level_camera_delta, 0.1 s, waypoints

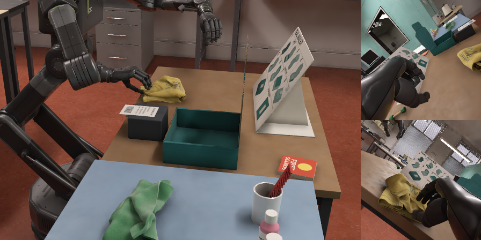R -123 662 1680, 67 74 5, 74 -67 6, 21, tips 15 29 124, 21 65 125, 4 65 125, -13 65 122, -28 66 109. L 131 536 1917, 9 87 -49, -16 50 85, 30, tips 15 -24 125, 21 -69 125, 4 -69 125, -12 -69 121, -27 -72 110. Base. Camera 1468, 1 43 90, 100 -3 0

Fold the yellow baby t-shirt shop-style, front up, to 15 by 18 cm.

R497499500500500500503t500498500i500502500m500501500r500502500l500502500 L501500500499500500500t500500500i500500500m500501500r500500500l499501500 B500501500
